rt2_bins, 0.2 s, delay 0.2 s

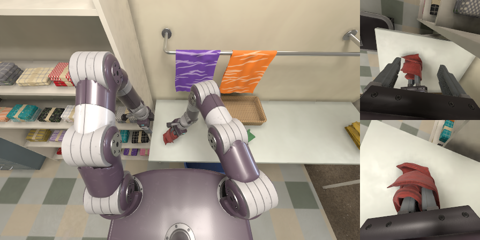R 441 55 46, 0 50 -87, 87 43 25, 14. L 427 168 184, 15 -10 -98, 99 -1 15, 80. Base. Head 0 57. Camera 13 1 878, 54 0 -84, 0 -100 0

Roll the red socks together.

0 128 126 131 128 128 128 212 128 128 128 128 128 128 37 128 128 128 128 128
